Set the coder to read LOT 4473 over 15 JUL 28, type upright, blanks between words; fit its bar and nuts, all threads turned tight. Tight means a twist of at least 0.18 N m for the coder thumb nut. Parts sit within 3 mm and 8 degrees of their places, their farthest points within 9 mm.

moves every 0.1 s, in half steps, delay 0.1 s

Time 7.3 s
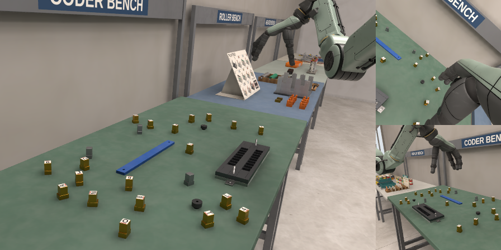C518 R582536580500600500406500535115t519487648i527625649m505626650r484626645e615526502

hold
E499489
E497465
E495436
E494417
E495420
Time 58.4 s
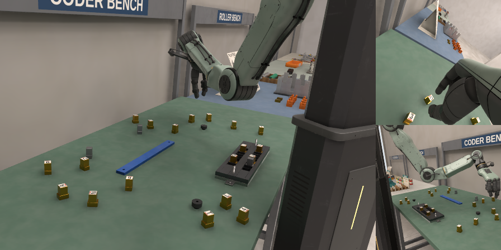C518 R520585620503600506563494578014t520533648i521580650m508552590r487549579e543552517

R477562492506496509500
R481556493506496509500
R487546494505498507500
R492526497503500505500
hold
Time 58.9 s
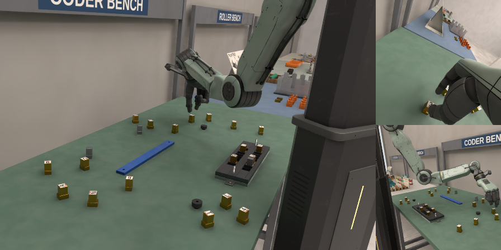C518 R514601618495599511561494579014t520533648i521580650m508552590r487549579e545555511

hold
hold
R500518500t500501500i500498500
R500536498500498500500t500504500i500495500
R500534498
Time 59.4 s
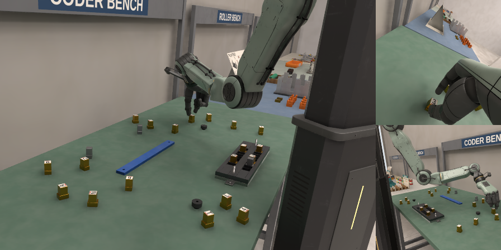C518 R514606617494599512561494579012t520534648i521579650m508552590r487549579e546556510

R502522500t500504500i500495500
R502510500t500503500i500495500
R500502500t500503500
hold
Rt500507498i501492497m500500497r500500498
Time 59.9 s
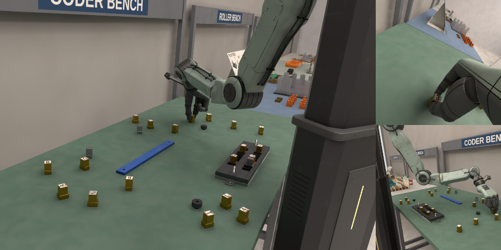C518 R514609618493599512561494579005t520538649i521573650m508553590r487549579e546556509

R500498500t501513496i502487495m500499496r500500496
R500494500t501512496
R500478500t501513496i502488496m500500496r500500496
R500462498t501514496i502487496m500500496r500500497
R506444491500494500500t502514496m500500496r500500497
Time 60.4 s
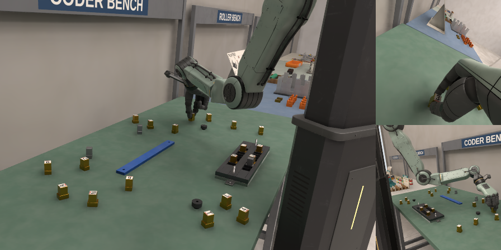C518 R514606618493599512561494579003t519539648i521571649m508552585r487549574e546556509

R512438480498486500500m500500496r500501497
R526456458498474500500
R538476436500460500500t502513496m500500496r500501497
R549492419500450500500
R552498414500446500500i502488496m500501497r500501497
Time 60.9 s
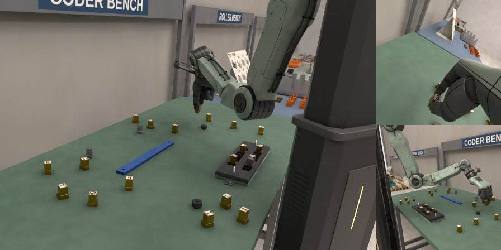C518 R520595606491599510539494592003t520539648i521571650m508552579r487550570e553560499

R550500413500446500500
R547500419500448502500
R546502423498450500500
R544502425498452500500
R542502426500452500500
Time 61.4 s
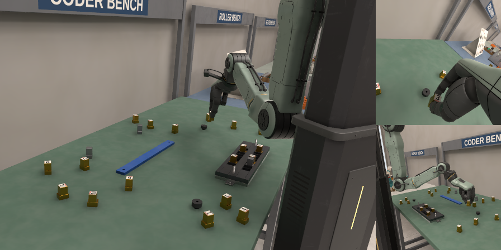C518 R533594583488599504490494599003t520540648i521571650m508553577r487551568e567564473

R543500429500452500500
R544500427498452500500
R544502425498452500500
R544504423498450500500
R547502421496448499500
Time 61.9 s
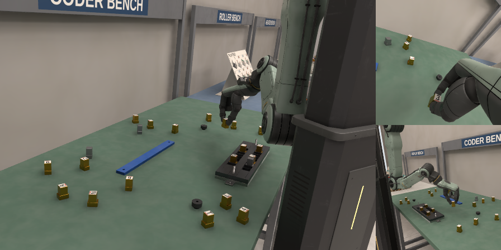C518 R545594562487599500447493585003t520540648i521571650m508553577r487551568e566563458

R547502419496448499500
R544502425496450499500
R541502432496454499500
R534508445496464499500
R526516458496472499500
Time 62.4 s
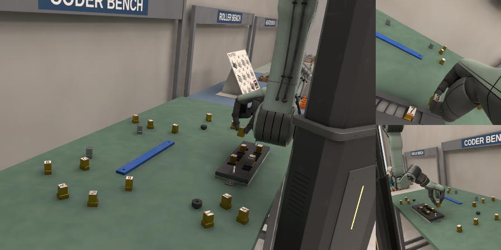C518 R557594541488599495415493552003t520540648i521571650m508553577r487551568e560563457

R515516474494482499500
R506510489
hold
R502500500
hold
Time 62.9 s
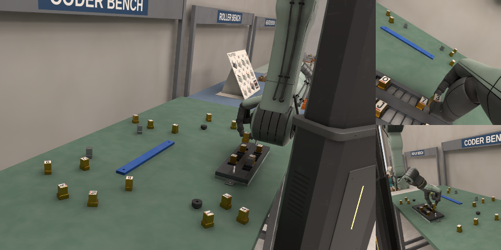C518 R560597536489599492410494543003t520540648i521571650m508553577r487551568e559563458

R502510500498502498500
R500524502497506495500
R500528502499506496500
R500526500
R500522500
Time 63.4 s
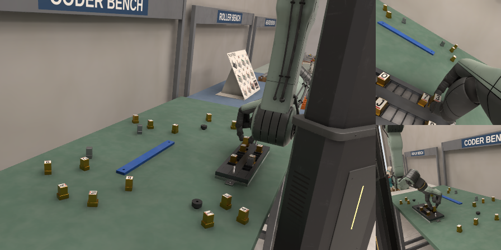C518 R560602537491599490411497546003t520540648i521571650m508553577r487551568e559563457

R500518500t503512496i502489496m500501499r500501500
R500516500t501506499i501495499m500500499
R500516500t500499500i500499500m500499500r500499500
R500510500i500499500m500499501r500499500
R500504500
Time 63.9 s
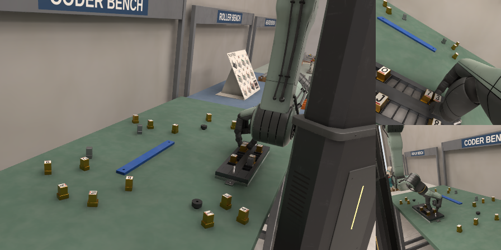C518 R560607537491599490411497546005t520539648i521573650m508553576r487551568e558562456

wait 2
R500500500t500499500i500501499
R500498500t500495500i499505499
Rt500494500i499505499
R502496500t500497500i499505500m500500501r500500501
R500488500t500499500m500498504r500499506
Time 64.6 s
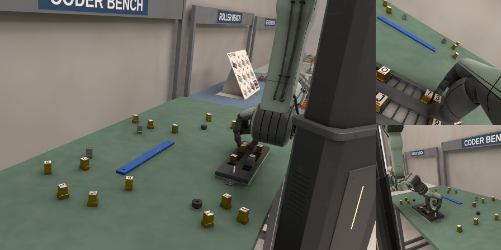C518 R560607537491599491411497546011t520534648i521577649m508553577r487550568e558562455

R498480502i500501501m500499508r500497507
R484466509500496498500i500501501m500500507r500498508
R466454518502490498500m500500504r500500506
R446466531504484499500m500500503
R430486540506480499500m500500503r500500502
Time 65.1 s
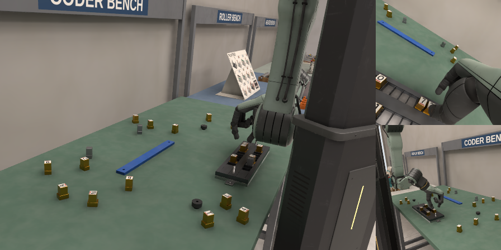C518 R556599539493599491410497543014t520533648i521580650m508552585r487548577e560563457

R419498546508476499500r500500501
R411500553510474500500m500501502r500500501
R405500556510474502500t500499501m500501502
R400500557510472502500
R398500559512472502500
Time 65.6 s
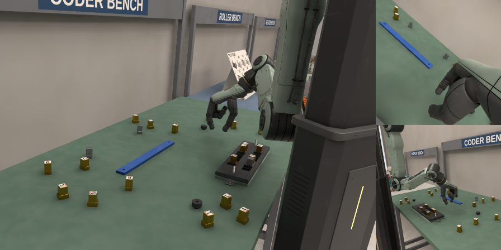C518 R534597552497600497402497521014t519533648i521580650m508552588r487549579e567564470

R398500561512472502500
R398500561511470504500
R398500559511470504500
R398500561511472504500
R398500561511472504500
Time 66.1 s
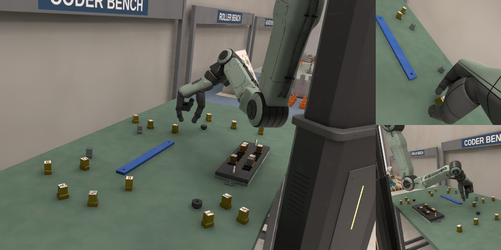C518 R505597569496600506400496493015t519532649i521580650m508553589r487549580e561562493

R398500561511470506500
R400500559511470506500
R404500558511472506500
R411500555509474506500
R418500550509476506500
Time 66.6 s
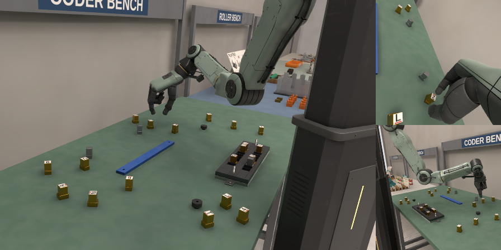C518 R477597586490599513406495465015t519532649i521580650m508553589r487549580e546553517

R427502546507478505500
R436504541507482505500
R449516534505486505500
R467530523503490505500
R484524511
